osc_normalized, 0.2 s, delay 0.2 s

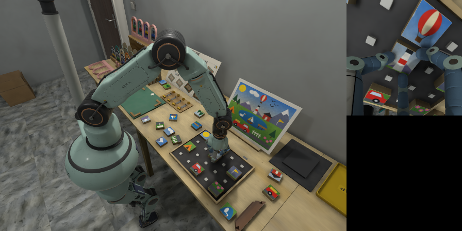R 393 -288 38, 1 0 -100, 12 -99 0, 43, tips 0 -26 145, 28 13 146, -28 13 146. Base. Camera -41 -633 805, 37 63 -69, 85 -53 -4

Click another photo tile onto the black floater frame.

[-0.002, -0.002, 0.032, 0.000, 0.000, 0.000, 0.61, 0.000, 0.000, 0.000, 0.000, 0.000, 0.000, 0.000, 0.000, 0.000, 0.000, 0.000, 0.000]
